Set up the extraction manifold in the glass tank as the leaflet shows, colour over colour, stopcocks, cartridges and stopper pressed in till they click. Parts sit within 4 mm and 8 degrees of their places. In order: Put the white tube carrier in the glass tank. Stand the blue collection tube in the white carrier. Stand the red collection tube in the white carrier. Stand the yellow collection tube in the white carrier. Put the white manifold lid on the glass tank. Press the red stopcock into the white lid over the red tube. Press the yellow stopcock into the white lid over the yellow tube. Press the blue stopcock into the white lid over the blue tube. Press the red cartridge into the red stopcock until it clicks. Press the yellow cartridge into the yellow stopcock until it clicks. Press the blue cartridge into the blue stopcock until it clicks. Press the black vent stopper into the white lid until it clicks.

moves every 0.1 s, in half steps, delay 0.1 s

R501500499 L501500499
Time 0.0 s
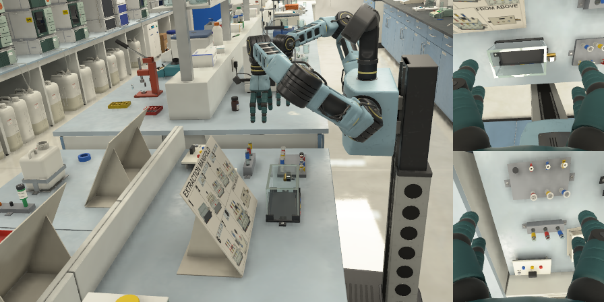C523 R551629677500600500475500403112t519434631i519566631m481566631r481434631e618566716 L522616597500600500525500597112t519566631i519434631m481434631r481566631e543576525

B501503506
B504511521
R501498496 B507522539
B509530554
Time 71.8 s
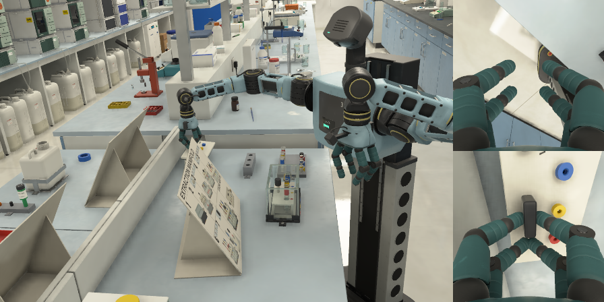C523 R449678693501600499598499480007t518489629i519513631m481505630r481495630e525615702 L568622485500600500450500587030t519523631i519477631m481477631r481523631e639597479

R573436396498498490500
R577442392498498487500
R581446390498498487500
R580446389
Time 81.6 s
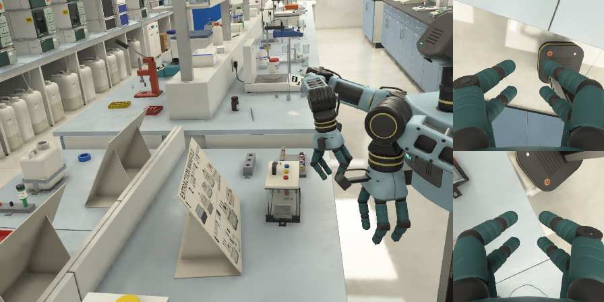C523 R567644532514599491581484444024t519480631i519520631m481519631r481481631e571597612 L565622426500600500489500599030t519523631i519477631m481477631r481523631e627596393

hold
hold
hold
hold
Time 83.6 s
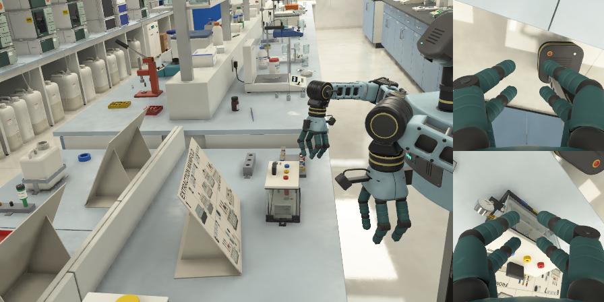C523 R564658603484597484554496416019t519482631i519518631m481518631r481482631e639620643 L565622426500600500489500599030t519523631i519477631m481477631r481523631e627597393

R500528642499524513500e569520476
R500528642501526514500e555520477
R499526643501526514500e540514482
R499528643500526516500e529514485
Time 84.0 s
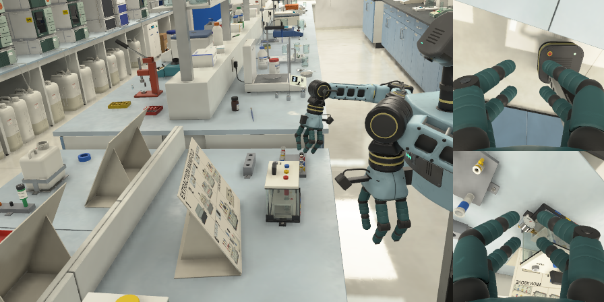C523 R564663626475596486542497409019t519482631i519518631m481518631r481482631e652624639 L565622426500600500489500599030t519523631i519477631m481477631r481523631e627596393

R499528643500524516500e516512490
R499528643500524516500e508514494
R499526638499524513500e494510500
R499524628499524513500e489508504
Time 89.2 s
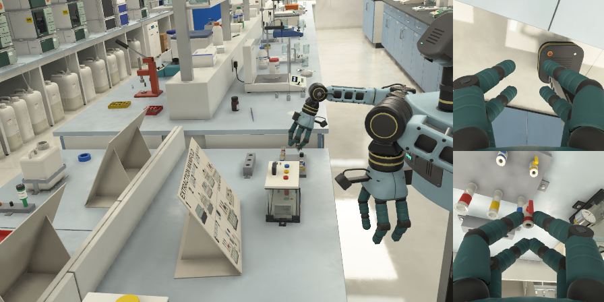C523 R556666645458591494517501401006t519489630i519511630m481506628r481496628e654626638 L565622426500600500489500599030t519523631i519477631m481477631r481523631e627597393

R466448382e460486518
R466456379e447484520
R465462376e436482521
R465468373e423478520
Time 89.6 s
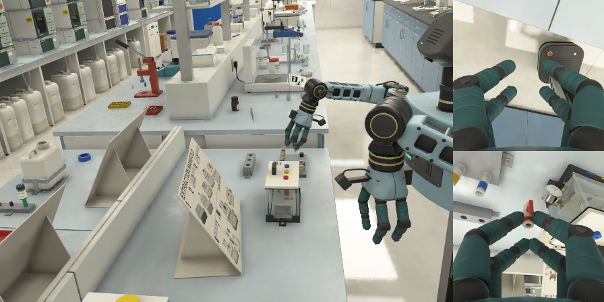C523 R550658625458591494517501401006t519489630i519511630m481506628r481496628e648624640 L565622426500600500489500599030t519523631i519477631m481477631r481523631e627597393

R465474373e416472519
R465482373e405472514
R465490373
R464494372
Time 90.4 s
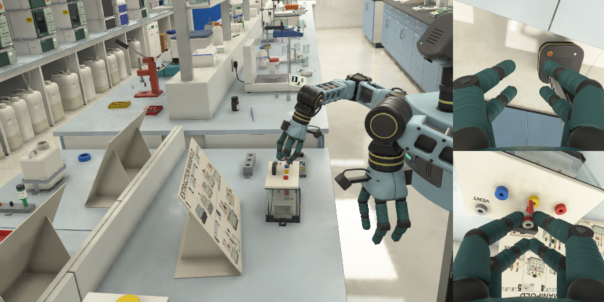C523 R538653584459591493517501401006t519489630i519511630m481506628r481496628e615614643 L565622426500600500489500599030t519523631i519477631m481477631r481523631e627597393

R483498434
R491498462
hold
R501500496
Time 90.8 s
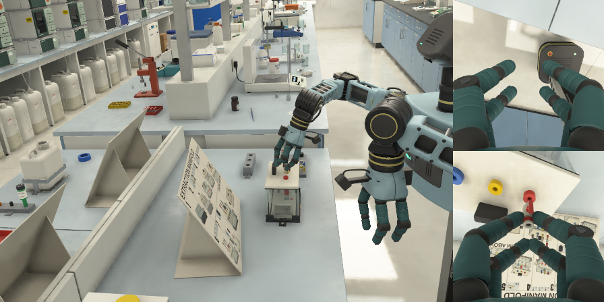C523 R534653573458591493517500401006t519489630i519511630m481506628r481496628e602610639 L565622426500600500489500599030t519523631i519477631m481477631r481523631e627597393

hold
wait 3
R500500500
hold
hold
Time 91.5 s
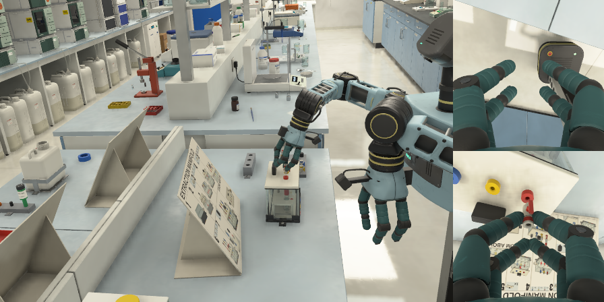C523 R534653573458591493517500402006t519489630i519511630m481506628r481496628e601610639 L565622426500600500489500599030t519523631i519477631m481477631r481523631e627597393

R501500501
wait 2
R503500503500506500500
R503502503499510501500
R503506503499512501500
R503510503497512503500
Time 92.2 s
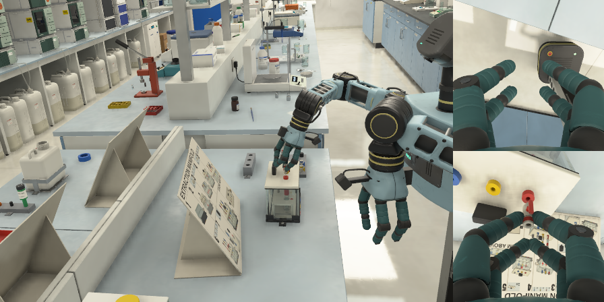C523 R534654573458590493515500401006t519489630i519511630m481506628r481496628e601610639 L565622426500600500489500599030t519523631i519477631m481477631r481523631e627597393

R503516503
R501522501
R503526500
R503526500
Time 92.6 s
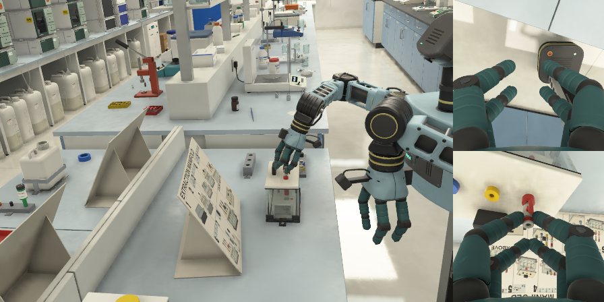C523 R534656573457590495510499400006t519489630i519511630m481506628r481496628e601611639 L565622426500600500489500599030t519523631i519477631m481477631r481523631e627597393

hold
R501516501
hold
hold
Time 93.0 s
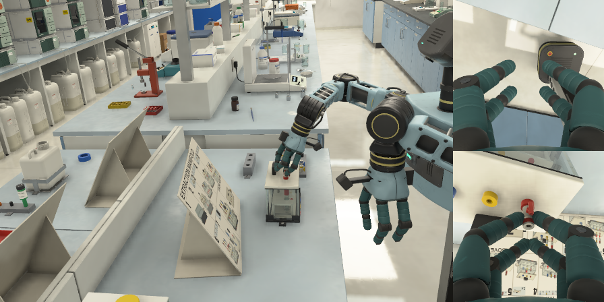C523 R534658573456590495510499400006t518489629i519511630m481506628r481496628e601611639 L565622426500600500489500599030t519523631i519477631m481477631r481523631e627597393

hold
R501506501
R501500501t500514494i500477488m500483490r500517490
R501498501t500505498i500492497m500494497r500506497
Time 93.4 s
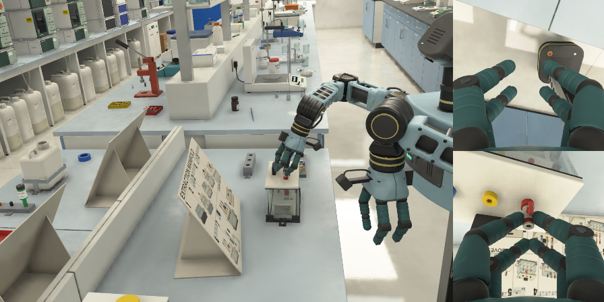C523 R534658573457590495510499400006t518489629i519511630m481506628r481496628e601611639 L565622426500600500489500599030t519523631i519477631m481477631r481523631e627597393

R501498501500500500500t500499500i500501500m500501500r500499500
Rt500497500i500503500m500503500r500497500
Rt500497500i500503500m500503500r500496500
hold
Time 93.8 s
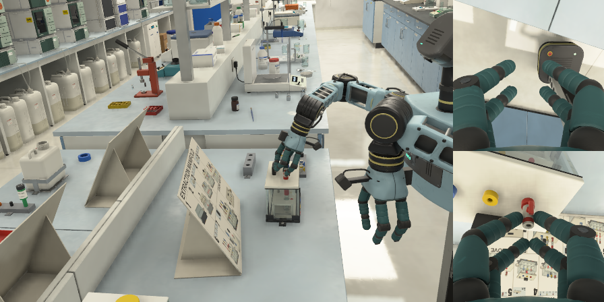C523 R534658573457590495510499400012t518486630i519514631m481509629r481493629e601611639 L565622426500600500489500599030t519523631i519477631m481477631r481523631e627597393

hold
Ri500502500m500505501r500494501
R501496501t500499501i500503500m500506502r500493502
R501478501t500498501m500506502r500493502
R501456501m500505502r500495502e500486500
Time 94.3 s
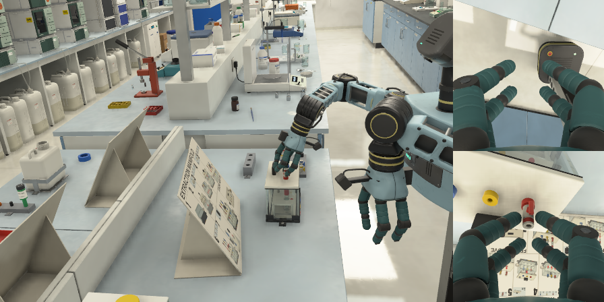C523 R534658573457590495510499400016t518484630i519516631m481513629r481488629e601611639 L565622426500600500489500599030t519523631i519477631m481477631r481523631e627597393

R503426503m500503501e500478500
R506410511e504478501
R517420539t500499500r500499500e530492511
R527446572501498499500m500501500r500499500
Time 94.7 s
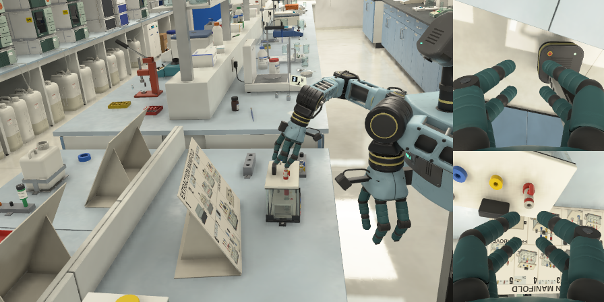C523 R534648574457590495510499400019t518483631i519518631m481517631r481483631e601609639 L565622426500600500489500599030t519523631i519477631m481477631r481523631e627597393

R536486601501496499500
R541516619
R543536626500496500500
R545542628e629554505
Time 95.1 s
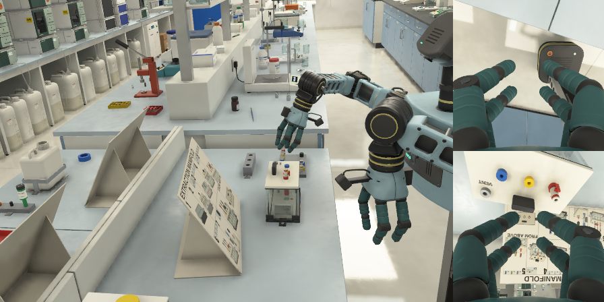C523 R539642588457590494512499401020t518482631i519518631m481518631r481482631e615612643 L565622426500600500489500599030t519523631i519477631m481477631r481523631e627597393

R546542626501496499500e620554494
R547542625
R546542626
R546544626504498498500
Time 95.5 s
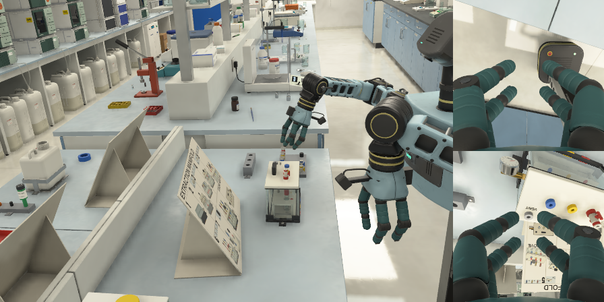C523 R546649609457590493514499401020t518482631i519518631m481518631r481482631e636621643 L565622426500600500489500599030t519523631i519477631m481477631r481523631e627596393

R546544626504496498500e578524475
R545546625e562526475
R543554618501498499500
R539566607501498499500
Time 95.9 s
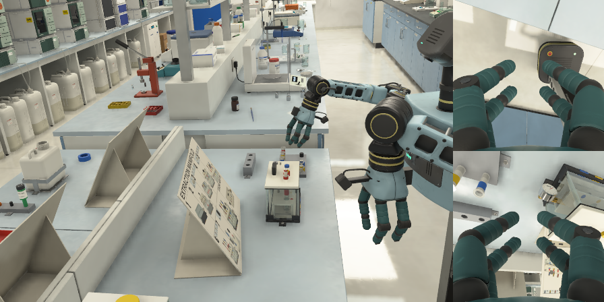C523 R553657630458590492516499401020t518482631i519518631m481518631r481482631e650626639 L565622426500600500489500599030t519523631i519477631m481477631r481523631e627597393

R530584580
R520596553e522512487
R512604526e509512492
R505600510e504512496
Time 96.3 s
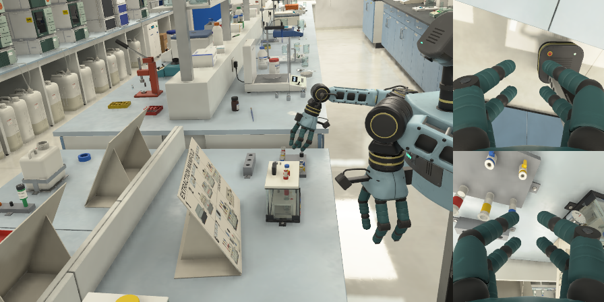C523 R558670645459591492518499402020t518482631i519518631m481518631r481482631e656628636 L565622426500600500489500599030t519523631i519477631m481477631r481523631e627596393

R503586500e503508497
R501566499
R503550500
R503538500
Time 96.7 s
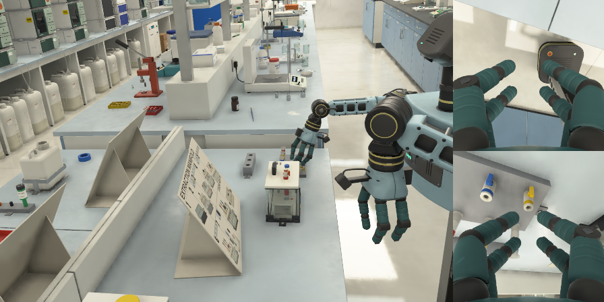C523 R559685646459591492517499402020t518482631i519518631m481518631r481482631e657630636 L565622426500600500489500599030t519523631i519477631m481477631r481523631e627596393

R503524500
hold
hold
R501500499
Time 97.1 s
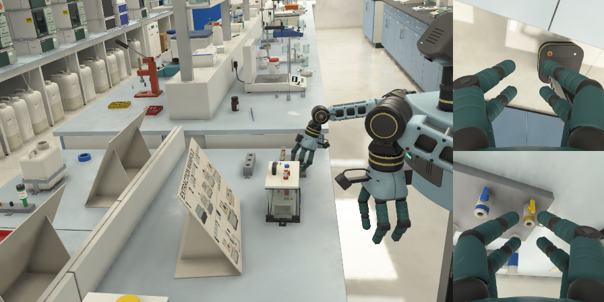C523 R559690646459591493517500401020t518482631i519518631m481518631r481482631e656630636 L565622426500600500489500599030t519523631i519477631m481477631r481523631e627596393

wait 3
R501498499
Rt500504500i500496500m500495500r500505500
hold
R501498499t500504500i500496500m500495500r500505500
Rt500504500i500496500m500495500r500505500
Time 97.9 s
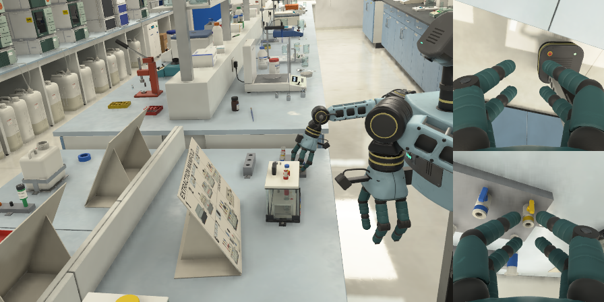C523 R559690646459591493517500401015t518485631i519515631m481515631r481485631e656630636 L565622426500600500489500599030t519523631i519477631m481477631r481523631e627596393

Rt500504500i500496500m500496500
Rt501500500i500501500m500499500r500501500
Rt500507497i500489495m500489495r500511495
Rt500514493i500477488m500479488r500521488
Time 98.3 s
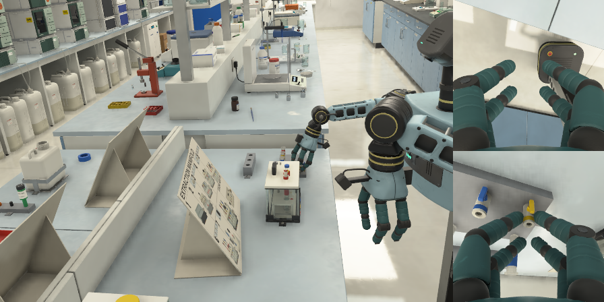C523 R559690646459591493517500401011t518487631i519514631m481511631r481489631e656630636 L565622426500600500489500599030t519523631i519477631m481477631r481523631e627596393

Rt500520489i500470482m500473482r500527482
Rt500519490i500472483m500477485r500523485
R501496501i500471483m500477485r500523485
R503480500
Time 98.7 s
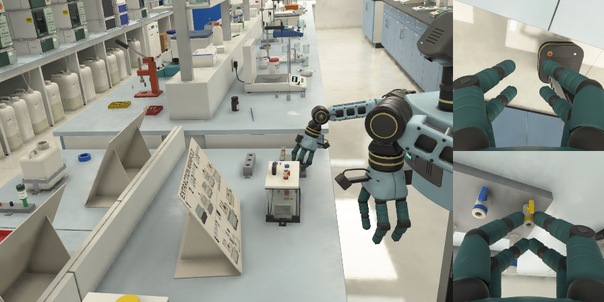C523 R559690646459591493517500401006t518489630i519512630m481505628r481495628e656630636 L565622426500600500489500599030t519523631i519477631m481477631r481523631e627596393

R500458497
R496432483e503498500
R489416467e497496503
R481410443e488496508
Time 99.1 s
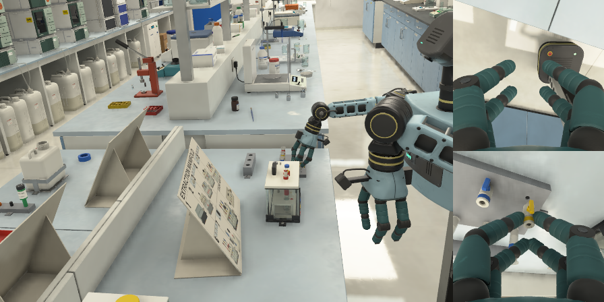C523 R559684645459591493517500401006t518489630i519512630m481505628r481495628e656629636 L565622426500600500489500599030t519523631i519477631m481477631r481523631e627596393

R473412422e474490514
R467414407e464488519
R466416403e453482523
R464422399e443484525
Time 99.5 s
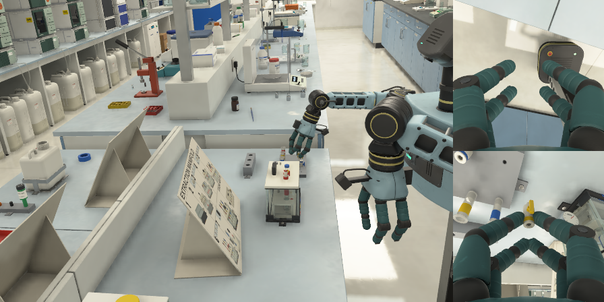C523 R555670634459591493517500401006t518489630i519512630m481505628r481495628e653628638 L565622426500600500489500599030t519523631i519477631m481477631r481523631e627597393

R462428395
R462440389
R460452385499500501500
R459468381
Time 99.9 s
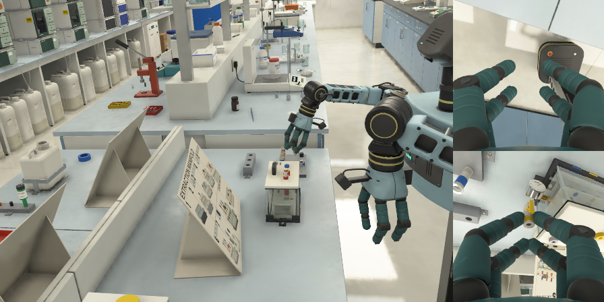C523 R548658617459591493517500401006t518489630i519512630m481505628r481495628e642624642 L565622426500600500489500599030t519523631i519477631m481477631r481523631e627597393

R458482378
R459492381
R462496389
R469498411
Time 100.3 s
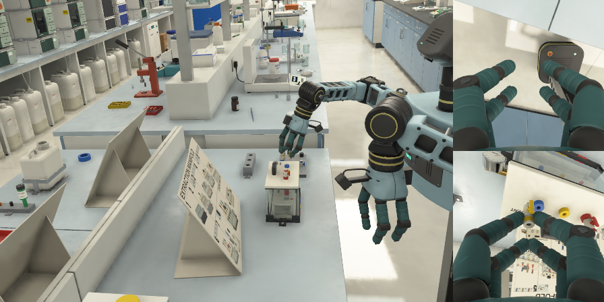C523 R541653597459591494516500401006t518489630i519512630m481505628r481495628e625617644 L565622426500600500489500599030t519523631i519477631m481477631r481523631e627597393

R479498436
R489498464
hold
hold
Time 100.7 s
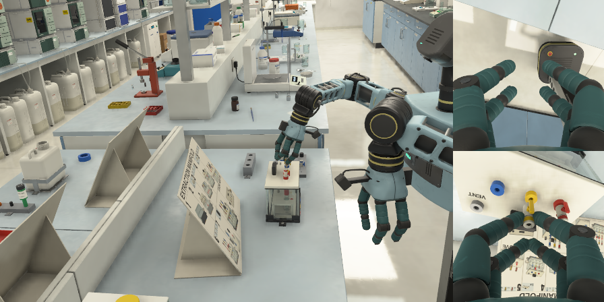C523 R536653584459591493517500401006t518489630i519512630m481505628r481495628e612613643 L565622426500600500489500599030t519523631i519477631m481477631r481523631e627597393

hold
R501504501497504500500
R500506503496508499500
R502510504494510500500
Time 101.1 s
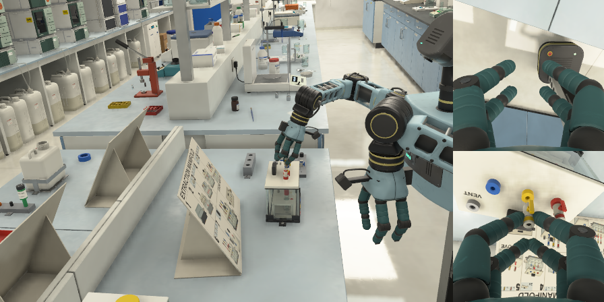C523 R536654584458591493516499401006t518489630i519512630m481505628r481495628e612613643 L565622426500600500489500599030t519523631i519477631m481477631r481523631e627597393

R502514504
R503518503497506500500
R503522500
R503524500
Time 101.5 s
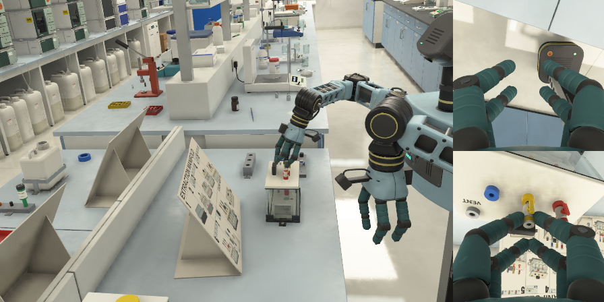C523 R536656584458590492511497401006t518489630i519512630m481505628r481495628e613613643 L565622426500600500489500599030t519523631i519477631m481477631r481523631e627597393

R503524500
R503518500
hold
hold
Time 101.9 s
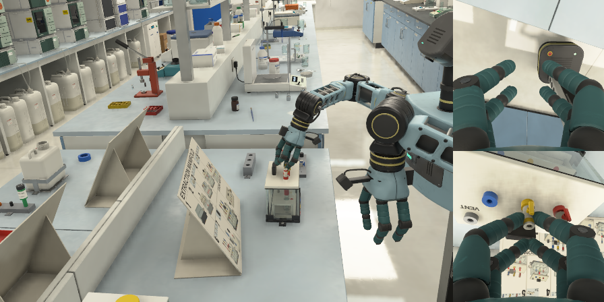C523 R536658584458590493511497401006t518489629i519511630m481505628r481495628e613614643 L565622426500600500489500599030t519523631i519477631m481477631r481523631e627597393

R501506501
R501500501t501514494i500478489m500482490r500518490
R501498501t500505498i500492497m500494497r500506497
Rt500499500i500501500m500501500r500499500
Rt500497500i500503500m500503500r500497500
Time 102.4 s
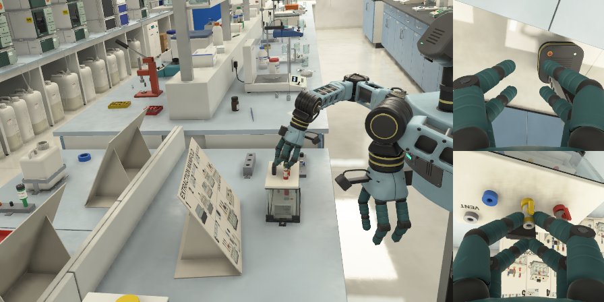C523 R536658584458591493511497401007t518489630i519512630m481506628r481495628e612614643 L565622426500600500489500599030t519523631i519477631m481477631r481523631e627597393

Rt500497500i500503500m500503500r500497500
hold
hold
Ri500501500m500506501r500494501
R500496500t500498501i500502501m500507502r500493502
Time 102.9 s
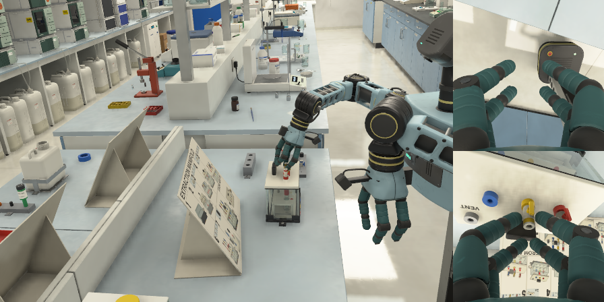C523 R536658584458591493511497401014t518485630i519515630m481509629r481491629e613614643 L565622426500600500489500599030t519523631i519477631m481477631r481523631e627597393

R500480500m500507502r500493502
R501458501t500498501r500495501
R503430503m500503501r500497501
R505412507t501499500i500501500
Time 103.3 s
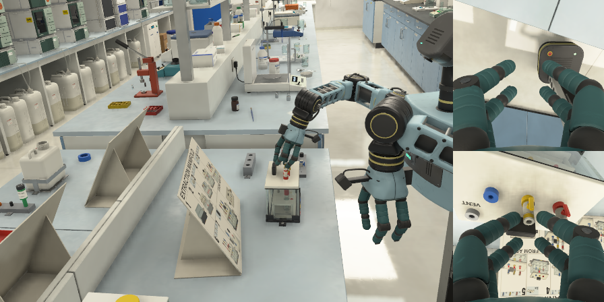C523 R536655584458591493511497401018t518483631i519517631m481516631r481484631e612613643 L565622426500600500489500599030t519523631i519477631m481477631r481523631e627597393

R513422533
R524448561501498501500r500499500
R532490590e579536511 Le500498500
R539524607503496500500e595550507
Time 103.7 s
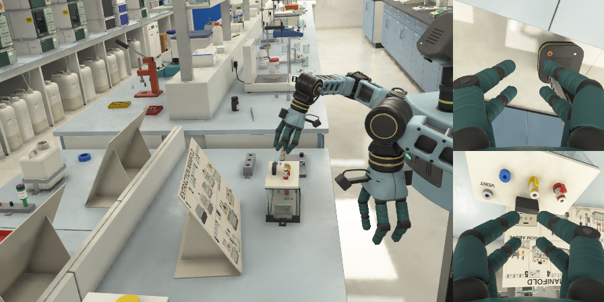C523 R538643589458590492511497401019t519483631i519518631m481517631r481483631e615613643 L565622426500600500489500599030t519523631i519477631m481477631r481523631e627597393

R541546614
R541554614
R541556614503498500500
R541556614e592538480
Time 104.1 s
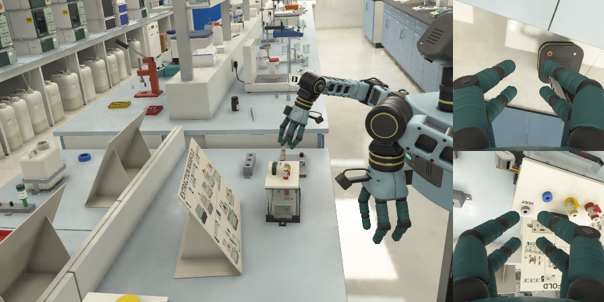C523 R544648607458590492513498401019t519482631i519518631m481517631r481482631e632621644 L565622426500600500489500599030t519523631i519477631m481477631r481523631e627597393

R543556615503498500500e582536477
R541556614503498500500e569530476
R541556614e558524477
R541554614503498500500e548518479
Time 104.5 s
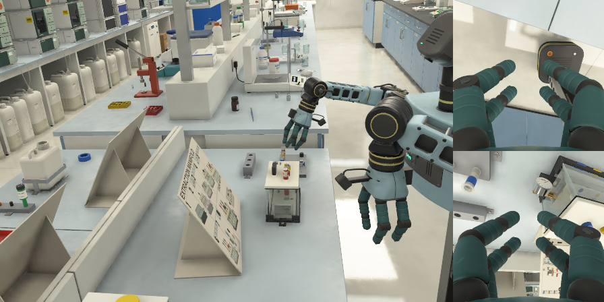C523 R550658626458590492515498401019t519482631i519518631m481517631r481482631e647627640 L565622426500600500489500599030t519523631i519477631m481477631r481523631e627597393

R543554615503498500500e538514481
R541556614503498500500e530512484
R539560607503498500500e522510487
R534568594503498500500e512508492
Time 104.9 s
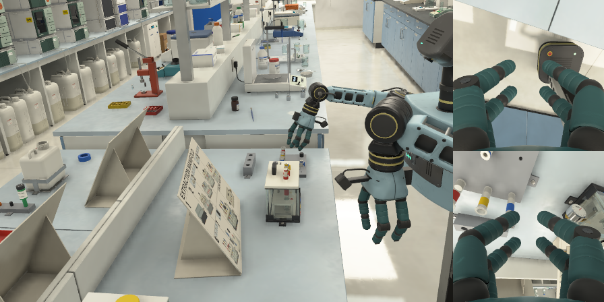C523 R556667645458590492516499401019t519482631i519518631m481517631r481482631e654630637 L565622426500600500489500599030t519523631i519477631m481477631r481523631e627596393

R525576565e508510494
R514582536e504510496
R505574512e500510497
R503558503e500508497
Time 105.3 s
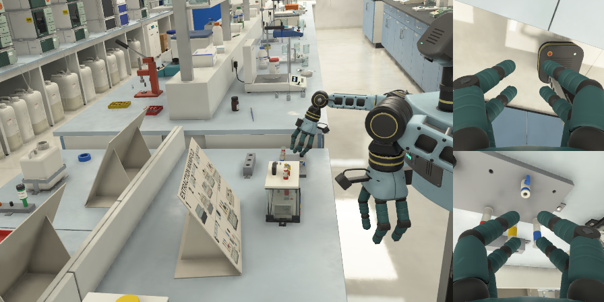C523 R561679658458590492518499402019t519482631i519518631m481517631r481482631e656632636 L565622426500600500489500599030t519523631i519477631m481477631r481523631e627597393

R503544500e499506499
R503534500e499506499
R501524499
hold
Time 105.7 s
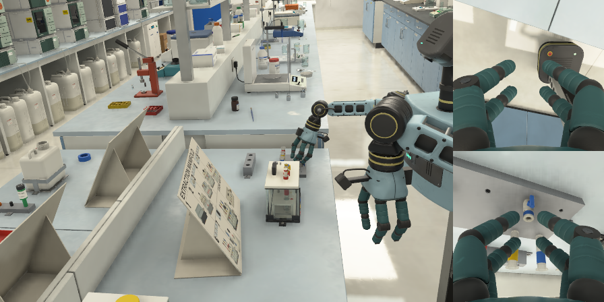C523 R561689658458591492517500402019t519482631i519518631m481517631r481482631e655633635 L565622426500600500489500599030t519523631i519477631m481477631r481523631e627596393

R501502499
hold
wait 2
Rt500504500i500495500m500495500r500505500
hold
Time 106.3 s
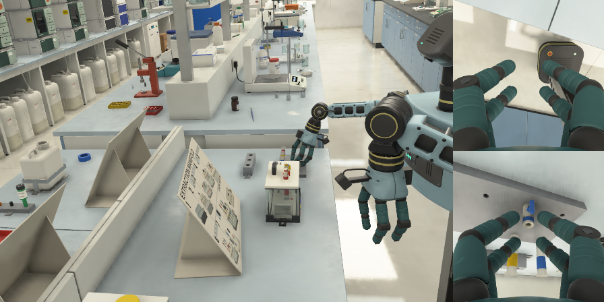C523 R561690658458591493517500402019t519482631i519518631m481517631r481482631e655633635 L565622426500600500489500599030t519523631i519477631m481477631r481523631e627596393

Rm500495500
Rt500504500i500495500m500495500r500505500
hold
Rt500502499i500495498m500495498r500504498
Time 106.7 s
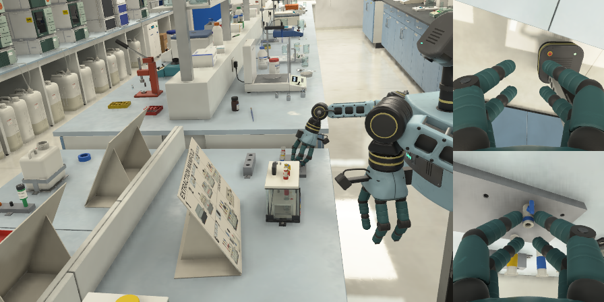C523 R561690658458591493517500402011t519486631i519513631m481512631r481487631e655633635 L565622426500600500489500599030t519523631i519477631m481477631r481523631e627596393

Rt500509496i500483492m500485493r500515493
Rt500517491i500473484m500476485r500524485
Rt500519490i500471482m500476484r500524485
Rt500519490i500471483m500477485r500523485
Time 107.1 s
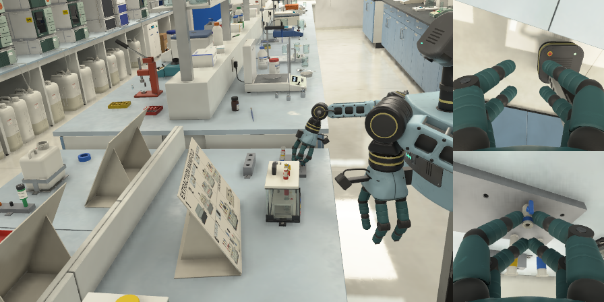C523 R561690658458591493517500402007t519488630i519511630m481505629r481494628e655633635 L565622426500600500489500599030t519523631i519477631m481477631r481523631e627596393

R503496500r500523486
R501480499
R500460497
R495436482
